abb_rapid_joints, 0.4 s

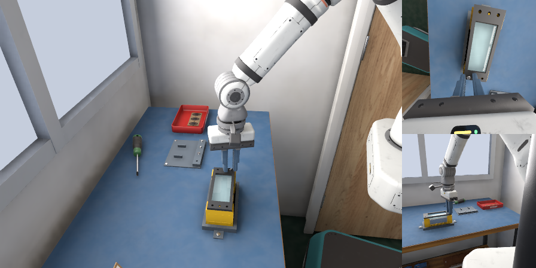R joints -32 37 103 -1 41 -89, 517 281 883, 0 -1 -100, 86 51 -1, 15. Torso joints 493. Camera 318 852 1371, 38 -76 -54, -90 -43 -3
MoveAbsJ [-31.8,36.5,102.9,-0.5,40.9,-88.7], vmax, fine, tool0;
g_MoveTo 15.4;
Set_torso [493.4];

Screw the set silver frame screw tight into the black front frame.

MoveAbsJ [-31.7,36.4,103.0,-0.5,40.9,-115.5], vmax, fine, tool0;
